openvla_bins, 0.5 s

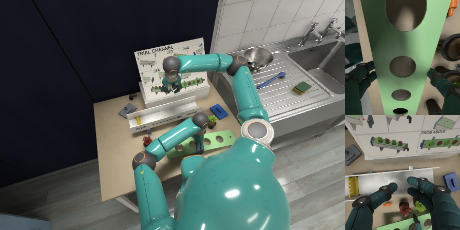R -5 -131 920, 0 30 95, 96 -28 9, 18, tips 0 -18 145, 12 17 146, -12 17 146. L 125 158 950, 1 58 82, -28 -78 55, 93, tips 0 56 146, 12 -54 147, -12 -55 147. Base. Camera 933, -2 -59 -81

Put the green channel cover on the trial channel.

128 128 128 128 128 128 36 128 128 128 128 128 128 128 128 128 80 109 65 137 139 169 135 128 127 128 128 126 129 128 128 128 128 128 128
